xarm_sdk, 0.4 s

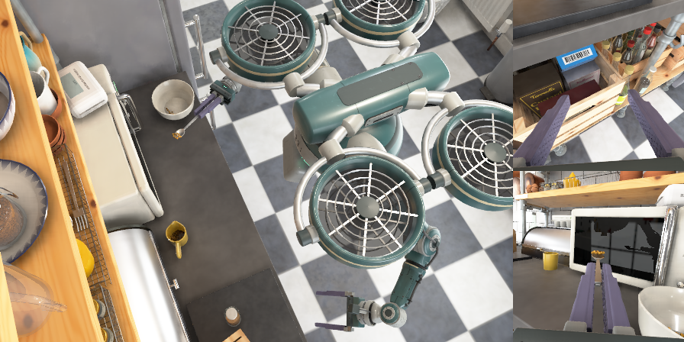R 330 -324 1025, 86 48 16, 49 -87 -1, 9. L 218 369 865, 66 -44 -61, -47 -88 13, 80. Camera 469 435 2260, -17 -37 -91, -92 40 1
right.set_servo_cartesian([329.9, -324.3, 1025.1, -2.4, -81.0, -148.3])
right.set_gripper_position(91)
left.set_servo_cartesian([218.0, 368.7, 864.9, 168.0, -51.2, -18.7])
left.set_gripper_position(850)

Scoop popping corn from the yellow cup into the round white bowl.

right.set_servo_cartesian([297.6, -413.5, 1020.0, -1.8, -80.5, -156.3])
right.set_gripper_position(0)
left.set_servo_cartesian([218.0, 368.7, 864.8, 168.1, -51.3, -18.6])
